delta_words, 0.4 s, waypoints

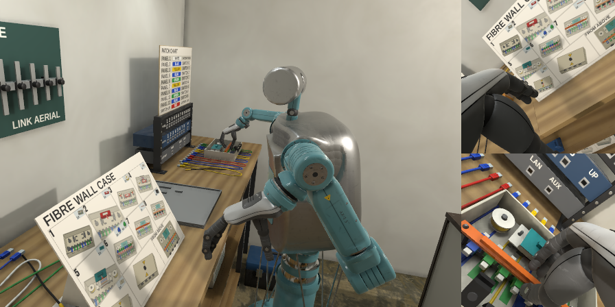R 27 526 1799, 0 100 0, -98 0 18, 21, tips 15 29 124, 21 64 125, 4 64 125. L 48 375 549, 0 100 0, 100 0 -3, 96, tips 15 12 123, 21 -106 124, 4 -106 125. Base. Camera 574, 2 30 95, 100 -8 0

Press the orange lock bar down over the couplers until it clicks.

R right 0 tipaway 0 close 11t500505500i500495500m500494500 L up 1 B500500500
